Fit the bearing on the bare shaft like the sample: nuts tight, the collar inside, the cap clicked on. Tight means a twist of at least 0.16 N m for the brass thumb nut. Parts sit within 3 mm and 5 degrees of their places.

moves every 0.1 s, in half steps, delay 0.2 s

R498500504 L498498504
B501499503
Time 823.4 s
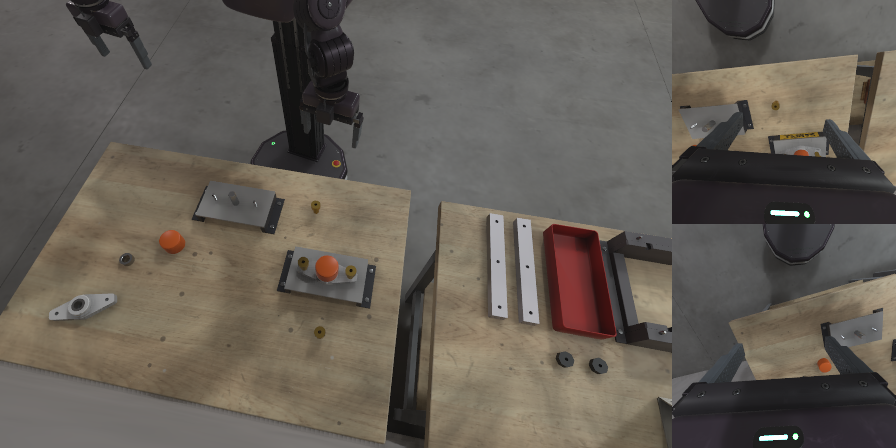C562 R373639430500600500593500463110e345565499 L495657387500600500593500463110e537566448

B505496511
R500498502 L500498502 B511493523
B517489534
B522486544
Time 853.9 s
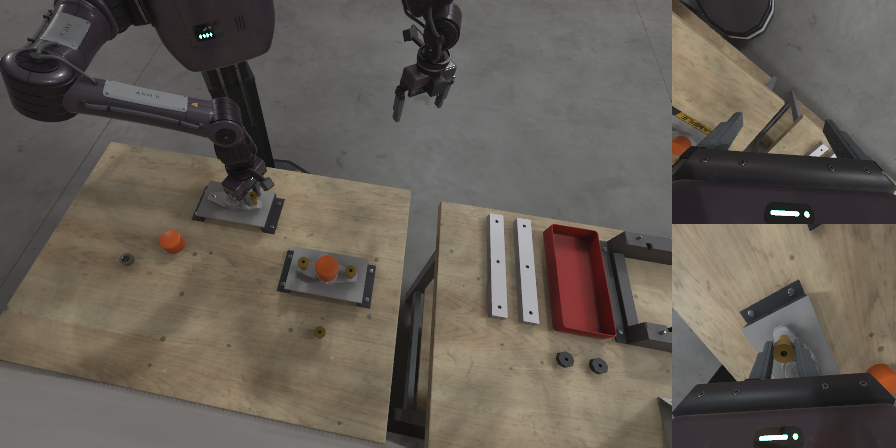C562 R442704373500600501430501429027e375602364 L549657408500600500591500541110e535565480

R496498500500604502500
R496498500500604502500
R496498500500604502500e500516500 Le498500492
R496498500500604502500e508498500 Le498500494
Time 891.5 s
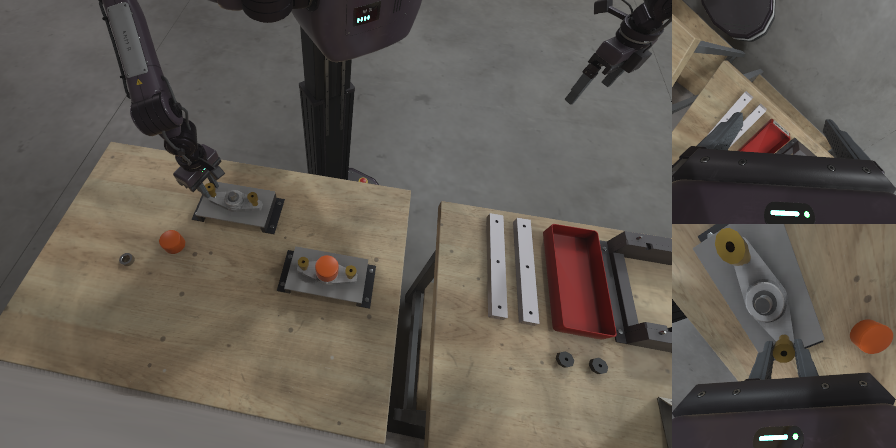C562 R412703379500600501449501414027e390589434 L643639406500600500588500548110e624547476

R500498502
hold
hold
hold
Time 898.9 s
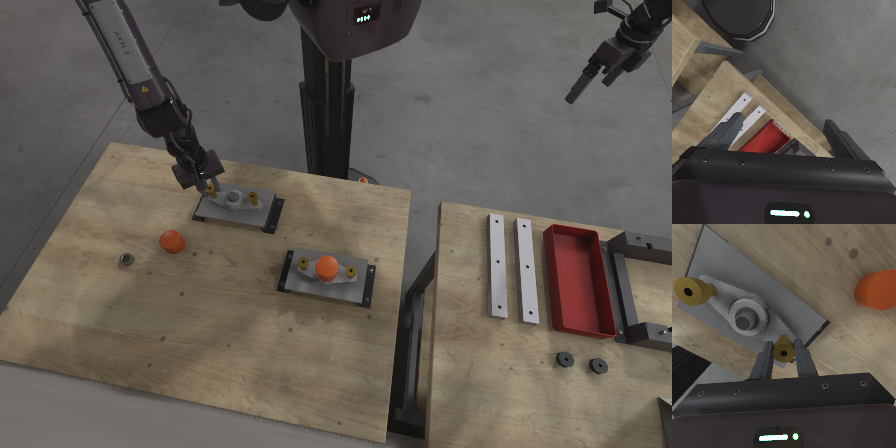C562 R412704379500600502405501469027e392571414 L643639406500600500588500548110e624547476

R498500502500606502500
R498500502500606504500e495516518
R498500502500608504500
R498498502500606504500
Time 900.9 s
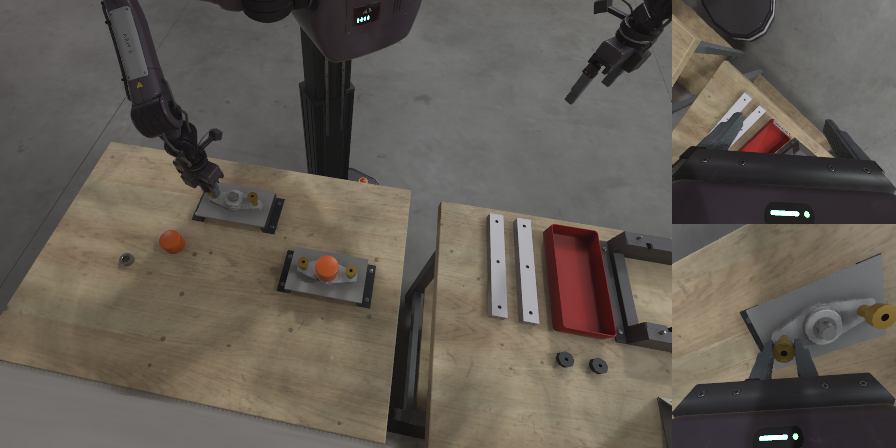C562 R412704379501600501577500436027e391594437 L643639406500600500588500548110e624548476

R500498504502520502500
hold
hold
R500498504500500502514
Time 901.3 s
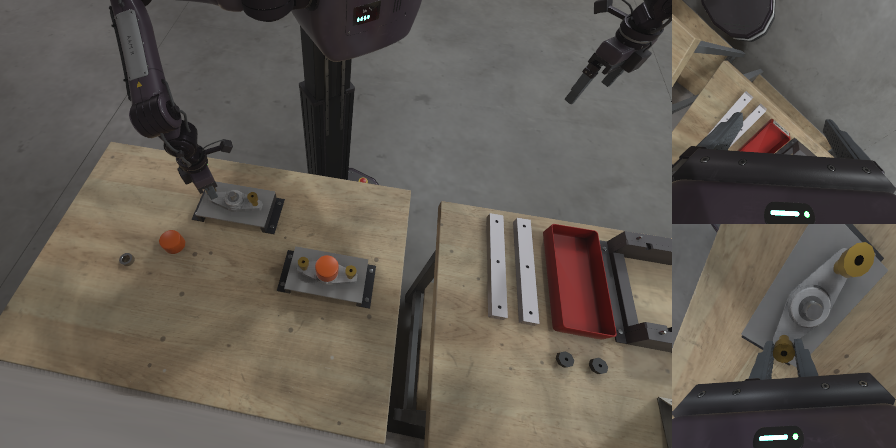C562 R412704379501600501549500413027e391597439 L643639406500600500588500548110e624547476

R500500504500492502508
R500500504502454500500
R500500504502414500500e493478476
R500500502500396500500
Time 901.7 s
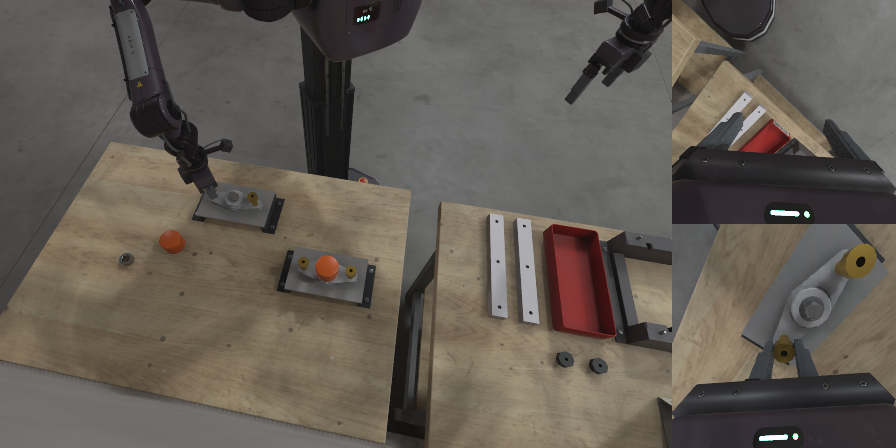C562 R412704379500600501561500421030e391595438 L643639406500600500588500548110e624547476

R500498500500392498500e493474476
R500498500500394500500
R500500502500394500500e497474476
R500500502500396498500
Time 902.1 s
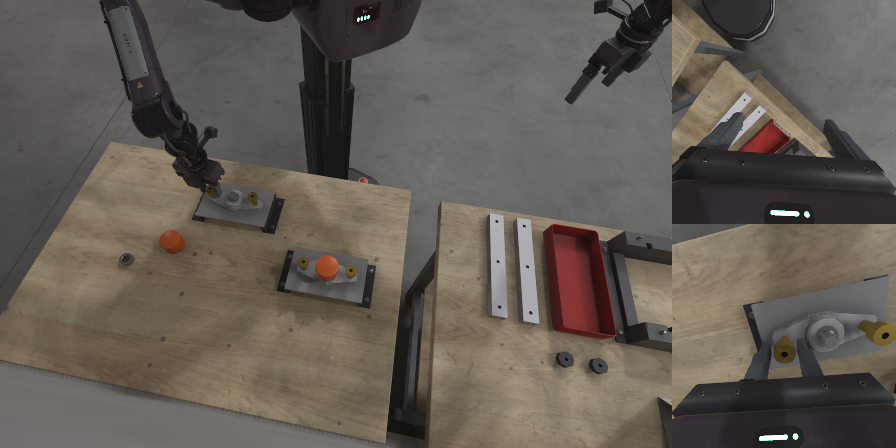C562 R412704379500600501600500490035e390589433 L643639406500600500588500548110e624547476

R500498502500396498500e499478478
R500498502500394498500
R500498500500394498500e499478480
R498498502500394500500
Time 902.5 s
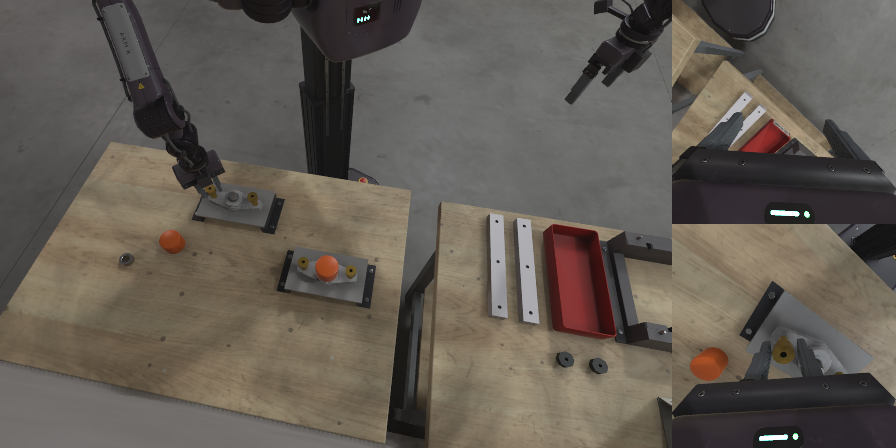C562 R412704379500600501582499558035e390585429 L643639406500600500588500548110e624547476

R498500502500396500500e501480478
R500500502500396498500
R500498502500394498500e503486480
R500498502500394498500
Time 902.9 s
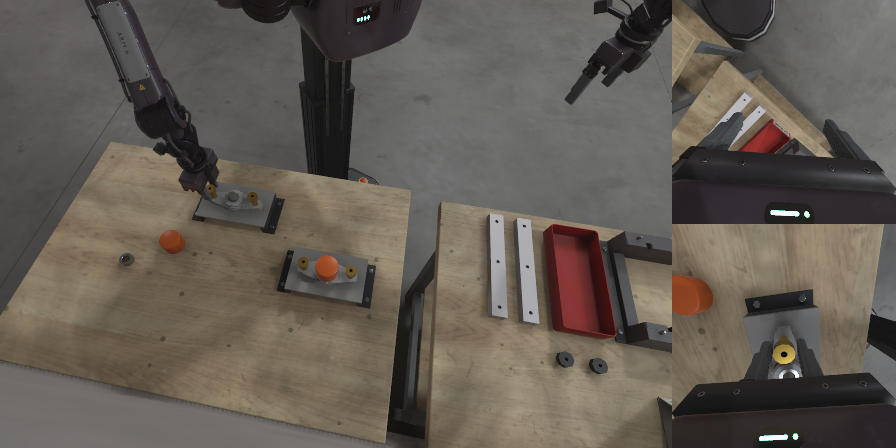C562 R412704379500600502514498599035e390580424 L643639406500600500588500548110e624547476

R500498504500394498500
R500498504500394498500e503486482
R500500502498396498500
R500500502498396498500
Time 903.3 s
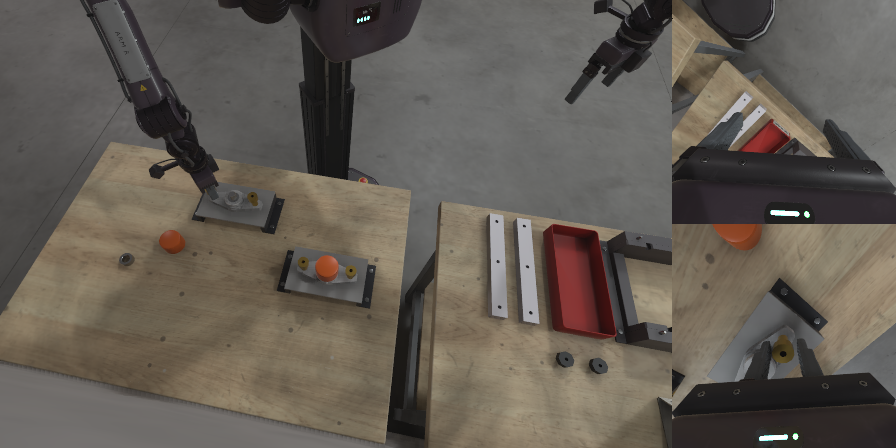C562 R412704379500600502429499570035e391575419 L643639406500600500588500548110e624547476

R500498502500394498500e503490484
R500498502500394500500
R500500502500394500500
R500500502500394498500e505490480
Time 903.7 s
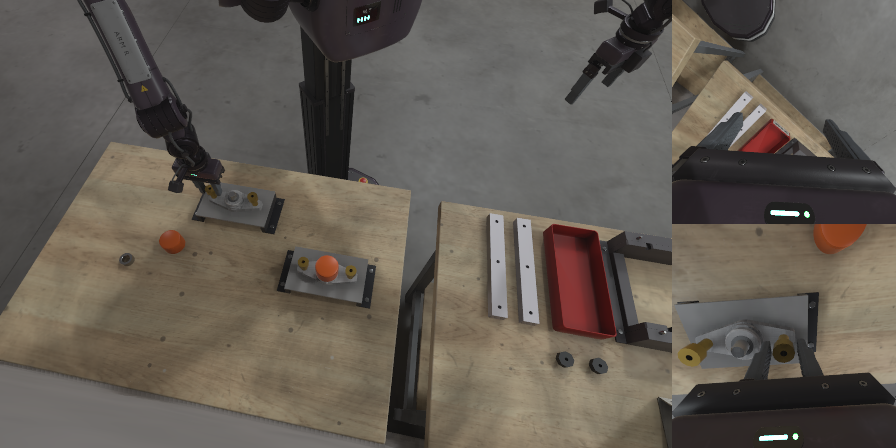C562 R412704379500600501400500496035e392572415 L643639406500600500588500548110e624547476

R500498502500394498500
R500498502500396498500e505492484
R500498502500400498481
R498498502500430498500
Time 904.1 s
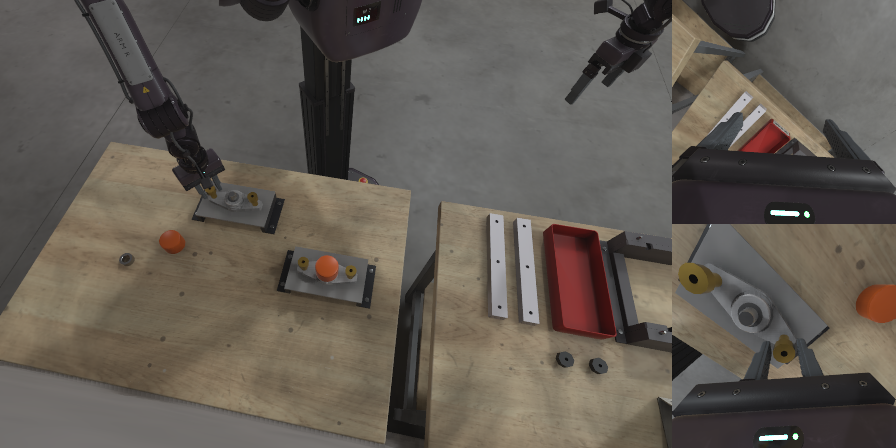C562 R412704379500600501434501424035e393569411 L643639406500600500588500548110e624547476

R500500502500472500500
R500500502500532500500e496508508
R500500502500584500500
R500500502500604502500
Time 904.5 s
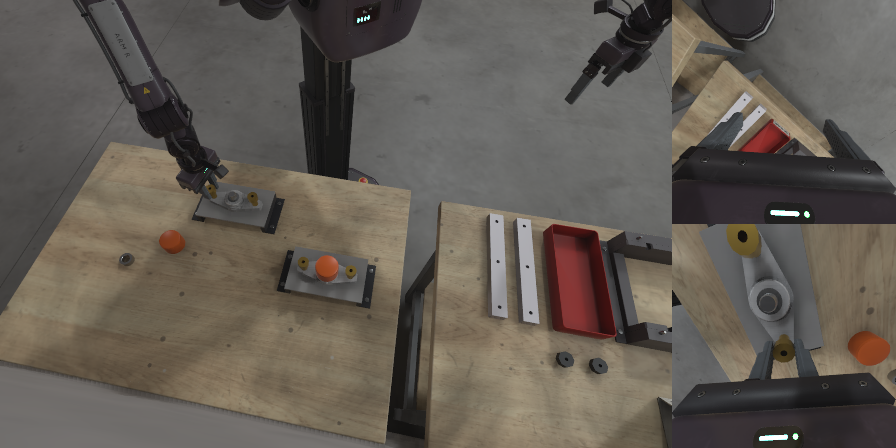C562 R412704379500600501451501413027e393569410 L643639406500600500588500548110e624547476

R500500502500606502500e493514516
R500500502500608502500
R500500502500608502500
R500500502500608502500e495516518
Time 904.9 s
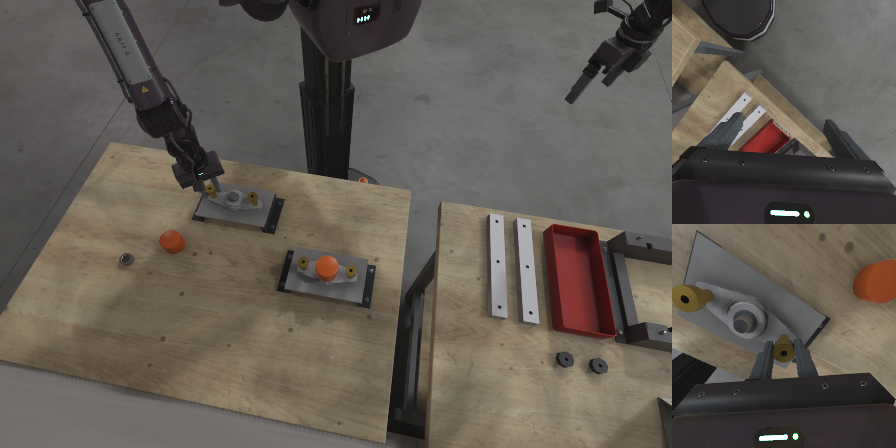C562 R412704379500600502406501466027e392571413 L643639406500600500588500548110e624547476

R500498502500608504500
R498498502500608504500e495518518
R498498502500608504500
R498498502500606504500
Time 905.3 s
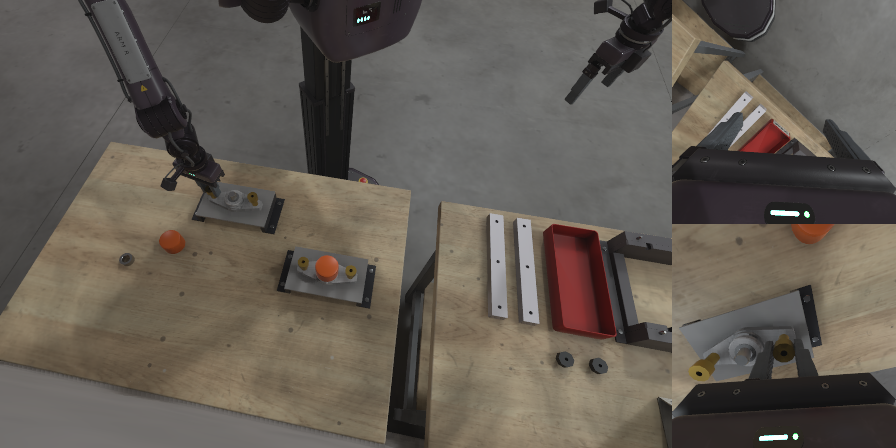C562 R412704379501600501418500557027e391575418 L643639406500600500588500548110e624547476

R498498502500606504500e497520516
R498498502500608504500
R498498502500608502500e497520518
R498498504502608502500
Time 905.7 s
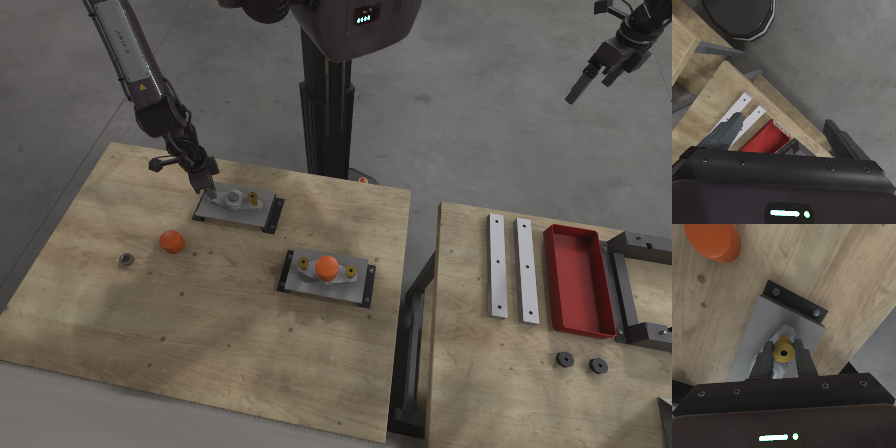C562 R412704379500600501486499599027e390578422 L643639406500600500588500548110e624547476

R498498504502608502500e499524514
R498498504502606502500
R498498504502608502500e499528516
R498498504502608502500
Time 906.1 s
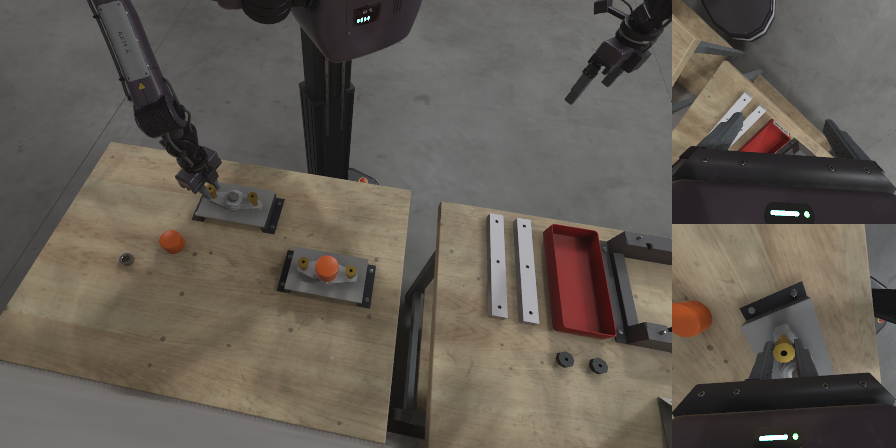C562 R412704379500600501564499577027e390582427 L643639406500600500588500548110e624548476

R498498504500606502500e501526520
R498498504500606502500
R498498504500608502500e499528518
R500498504500608502500
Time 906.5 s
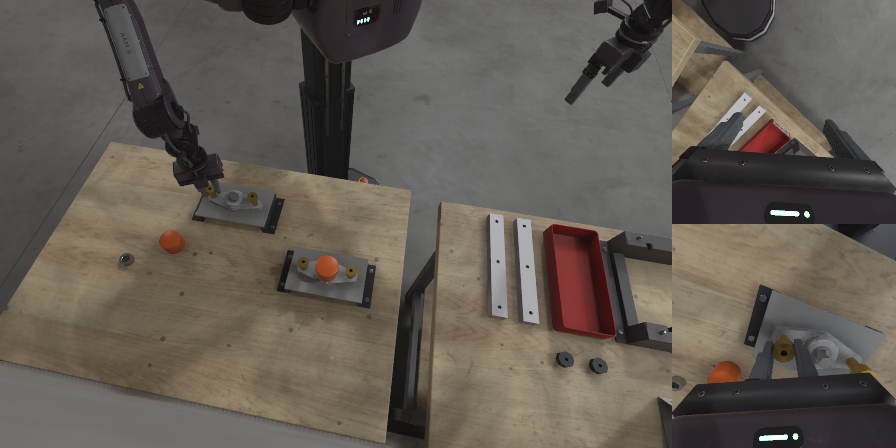C562 R412704378500600501600499505027e390588432 L643639406500600500588500548110e624548476

R500498504500608502500e503526516
R500498504500608502500e507534518
R500498504502600502500
R500498504502560502500
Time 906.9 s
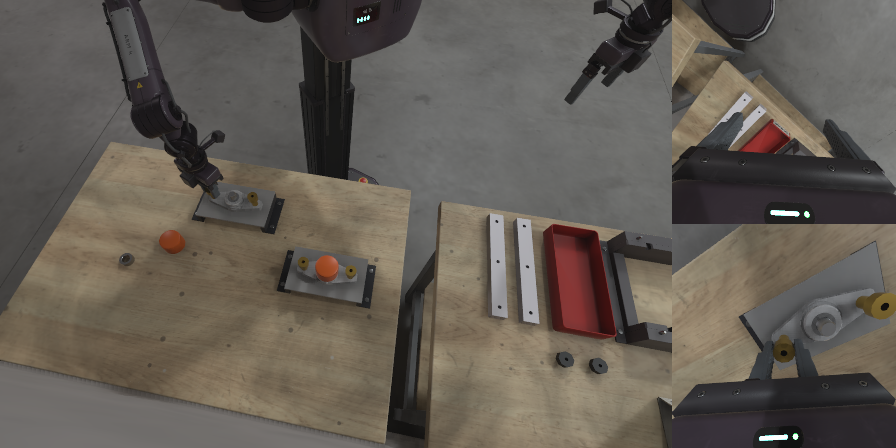C562 R412704378501600501570500429027e391595437 L643639406500600500588500548110e624547476

R500498504500520502500
hold
hold
R500498504502498502514
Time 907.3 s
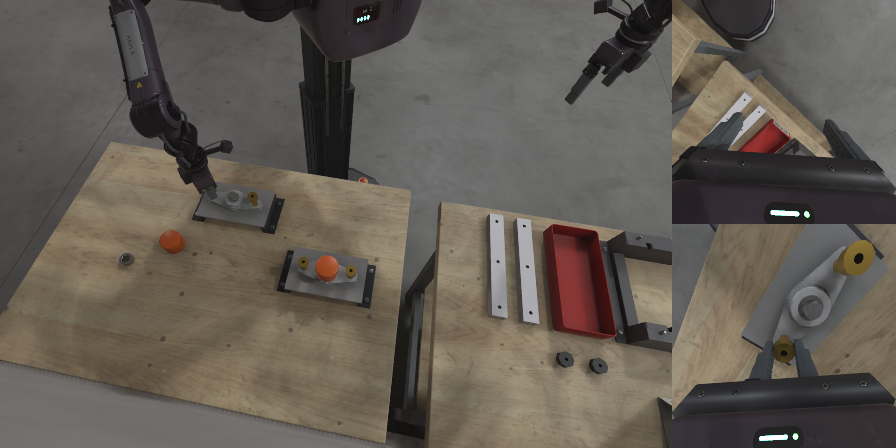C562 R412704379501600501548500412027e391596438 L643639406500600500588500548110e624547476

R500500504502492502508
R500500504500454500500e498492490
R500500504500412500500
R500500502500396500500e493474476
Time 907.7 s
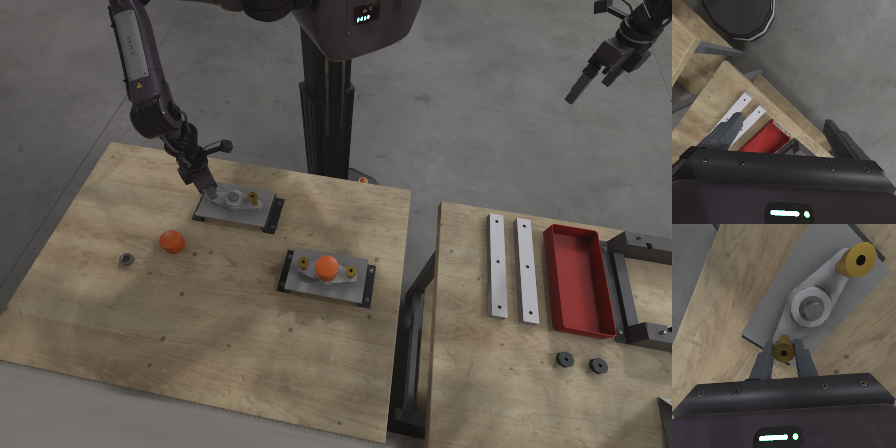C562 R412705379500600501561501421035e391595438 L643639406500600500588500548110e624547476

R500498500500394500500
R500498500500394500500e495474472
R500498502500394498500
R500500502500396498500e497480474
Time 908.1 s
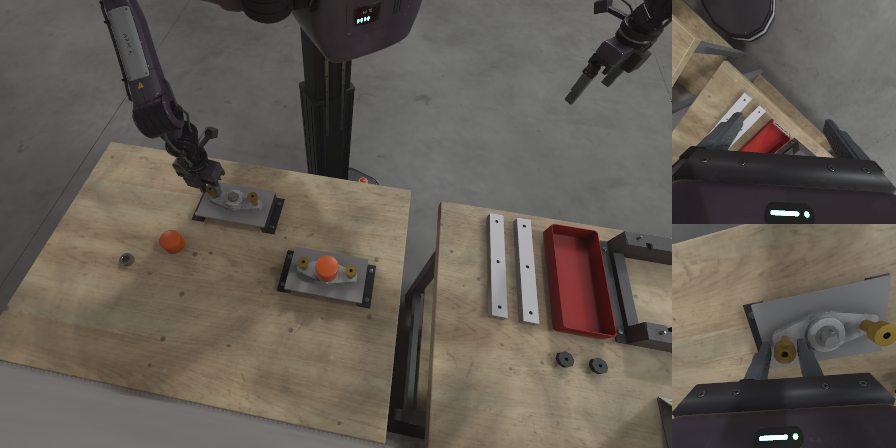C562 R412705379500600501600500490035e390589432 L643639406500600500588500548110e624547476

R500500502500396500500
R500498502500394498500e499476478
R500498502500394498500
R500498502500394500500e501482480
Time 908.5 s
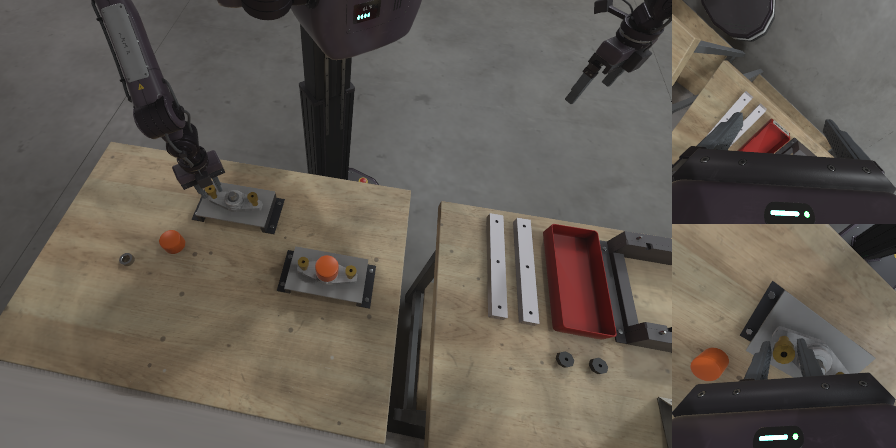C562 R412705379500600501575499566035e390584427 L643639406500600500588500548110e624547475

R500498502500394500500
R500498502500396498500
R500500502500396498500e503486478
R500500502500394498500
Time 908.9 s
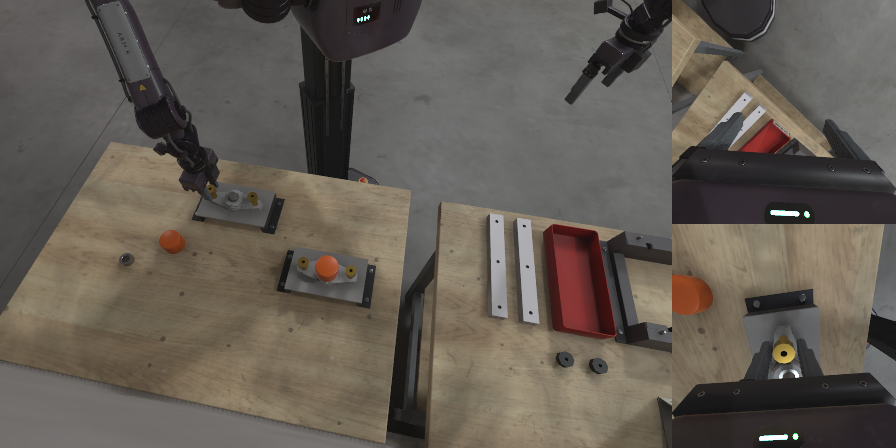C562 R412704379500600502503498600035e390579422 L643639406500600500588500548110e624547476

R498498502500394498500e503486482
R500498502500394498500
R500500502500394498500
R500500504500394498500e503488482
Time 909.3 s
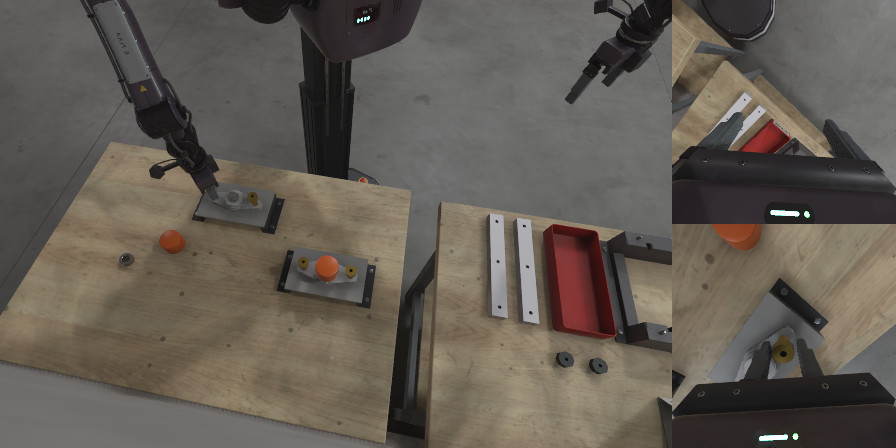C562 R412704379500600502429499571035e391575418 L643639406500600500588500548110e624547476

R500498502498396498500
R500498502498396498500e505490482
R500498504500394500500
R500498502500394498500e505492482
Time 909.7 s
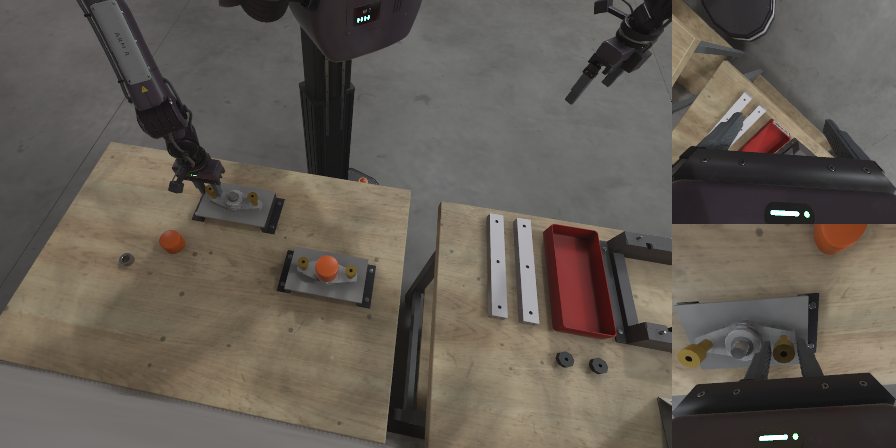C562 R412705379500600501400500497035e392572414 L643639406500600500588500548110e624547476

R500500502500396498500
R498500502500394498500e505492482
R500498502500400498481
R500498502500430500500
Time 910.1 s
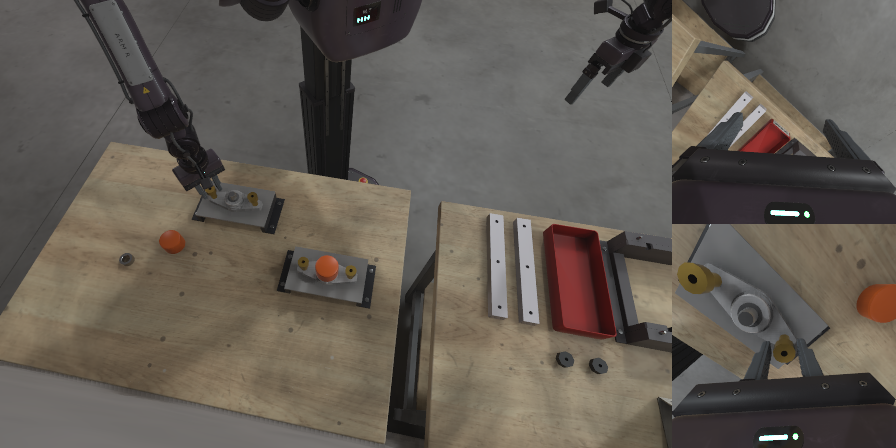C562 R412705379500600501435501424035e393570410 L643639406500600500588500548110e624547476

hold
R500500502500532500500e496508508
R500500504500582500500
R500500502500604502500
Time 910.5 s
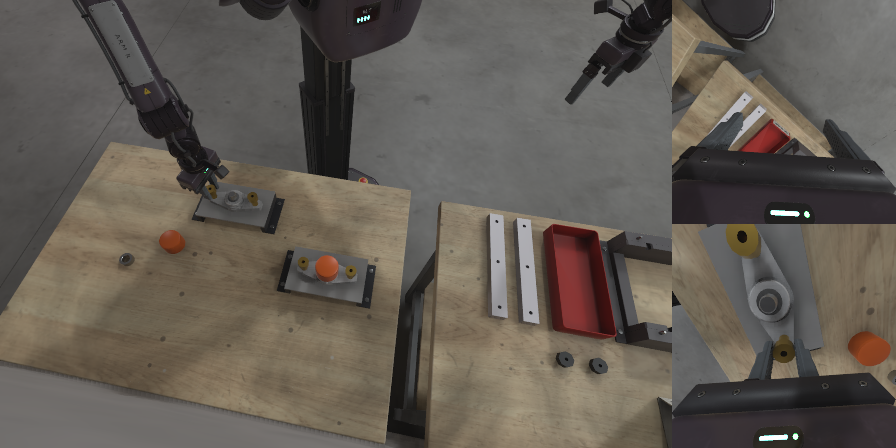C562 R412705379500600502451501413027e393569409 L643639406500600500588500548110e624547476

R500498502500610502500e493514518
R500498502498608502500
R500498502498608502500
R500498502500608502500e495514516
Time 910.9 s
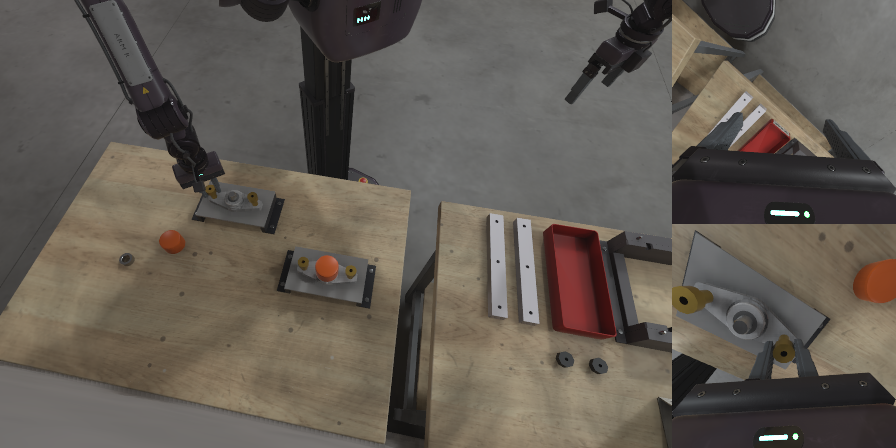C562 R412705379500600502406501467027e392571412 L643639406500600500588500548110e624547476

R500498502500608502500
R500498502498606502500e495516520
R498498502500606502500
R498498502500608504500e495518520
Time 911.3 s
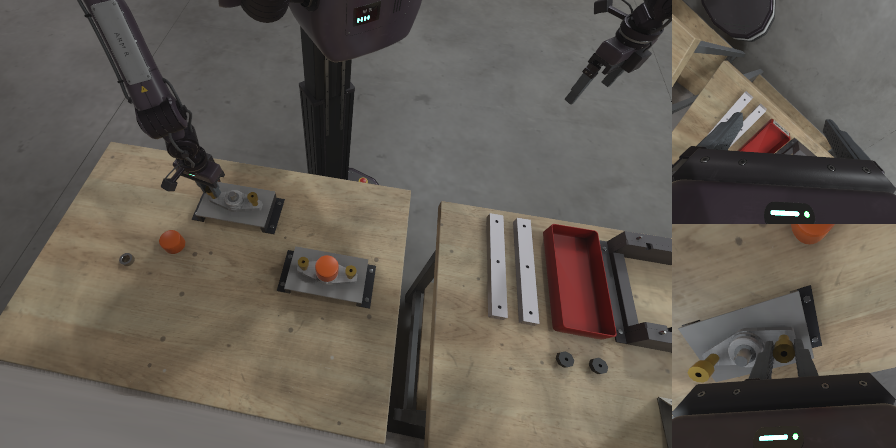C562 R412705379501600501417500556027e391574418 L643639406500600500588500548110e624547476

R498498504500608504500
R498498504500608504500
R498498504502608502500e497520518
R498498504502606502500
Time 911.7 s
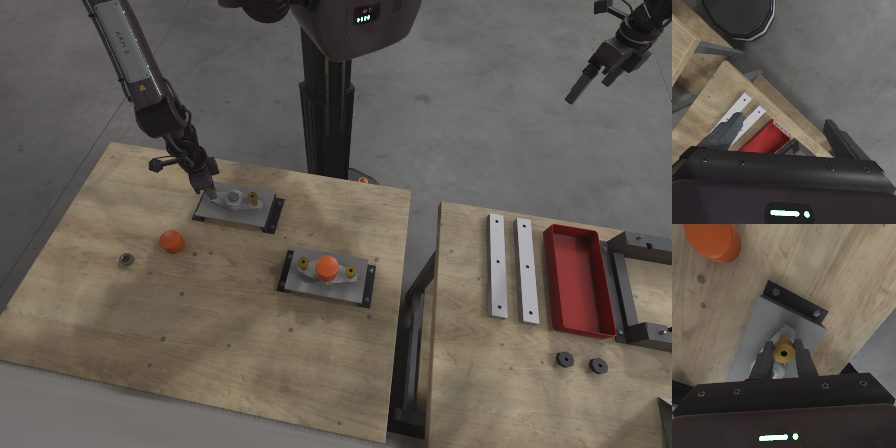C562 R412705379500600501486499599027e390578422 L643639406500600500588500548110e624547476

R498498504502606502500e497520518
R498498504502608502500
R500498504502608502500e499524516
R500498504502608502500
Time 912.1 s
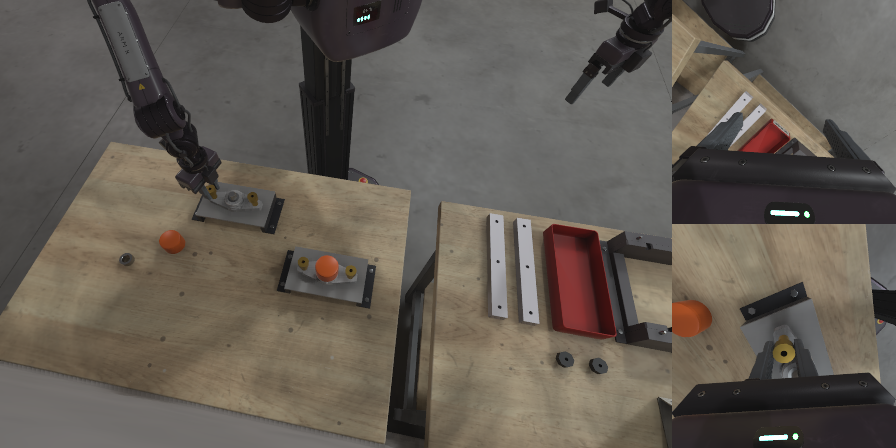C562 R412705379500600501564499577027e390582427 L643639406500600500588500548110e624547476

R500498504500608502500e501524518
R500498504500608502500
R500498504500606502500e501530520
R500498504500606502500
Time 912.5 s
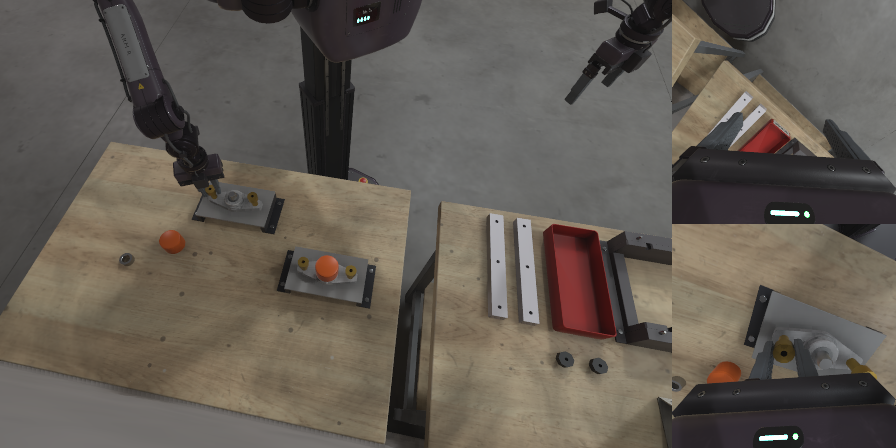C562 R412705379500600501600500504027e390588431 L643639406500600500588500548110e624548476

R500498504500608502500e503530520
R500498504500608502500
R500498504500600502500e505526516
R500498504500562502500
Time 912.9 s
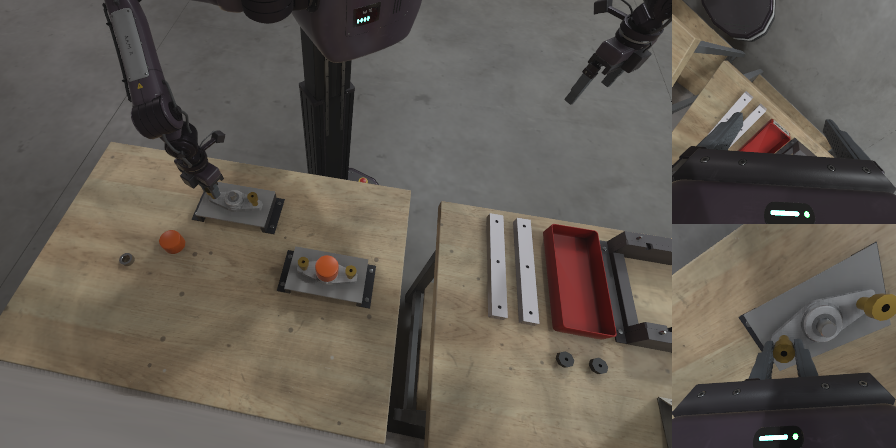C562 R412705379501600501571500429027e391594437 L643639406500600500588500548110e624548476

hold
R500498504502502502500
hold
hold
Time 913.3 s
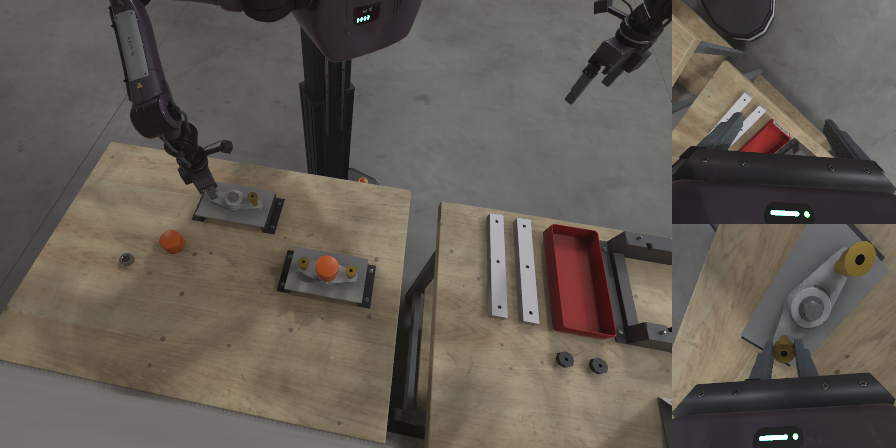C562 R412705379501600501549500413027e391596438 L643639406500600500588500548110e624547476

R500498504500500502514
R500500504500492502508
R500500504502452500500e495490484
R500500504502412500500
R500500504500394500500e495472476
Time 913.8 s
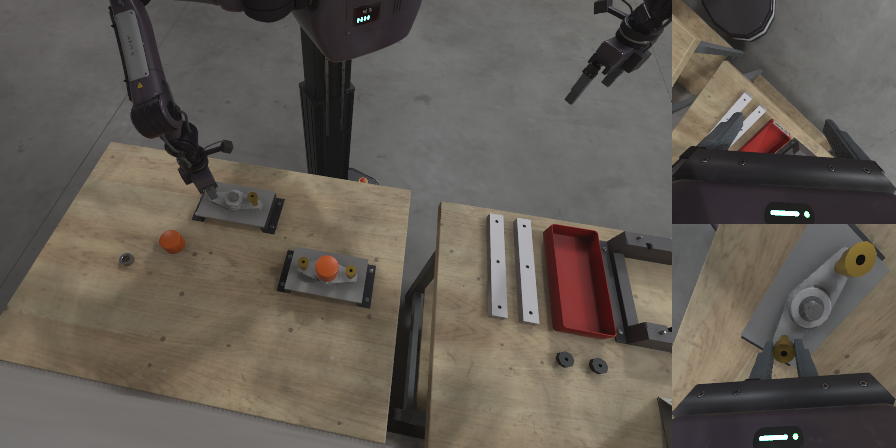C562 R412705379500600501555500416027e391595437 L643639406500600500588500548110e624547476

R500498500500392500500
R500498500500392500500e495474472
R500500500500392498500
R498500502500392498500e499476474
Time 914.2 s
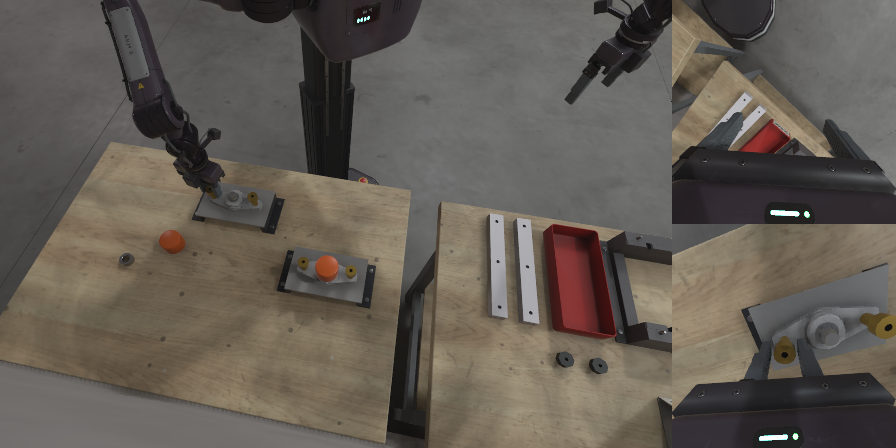C562 R412705379500600501598501481035e390589432 L643639406500600500588500548110e624547476

R500498502500392498500
R502496502500394498500e499478482
R500498502500394500500
R498500502500392500500e501482474
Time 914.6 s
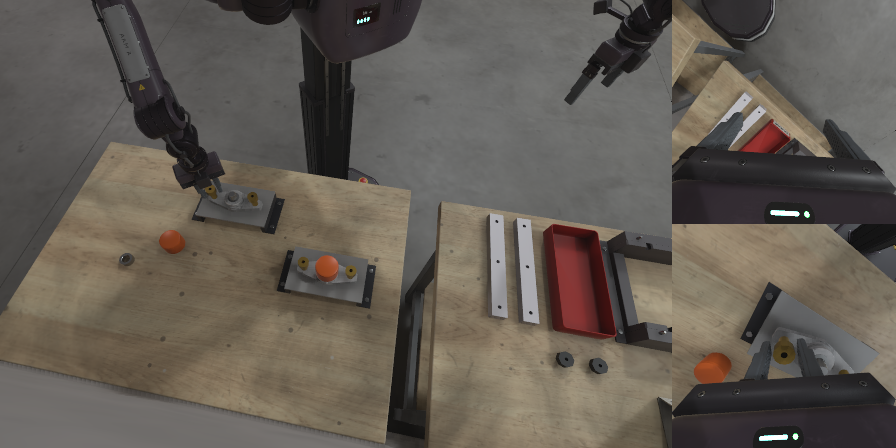C562 R412705379500600501580499560035e390583427 L643639406500600500588500548110e624547476

R498500502500392498500
R500498502500392498500e503486480
R500500502500392498500
R500498502500394498500
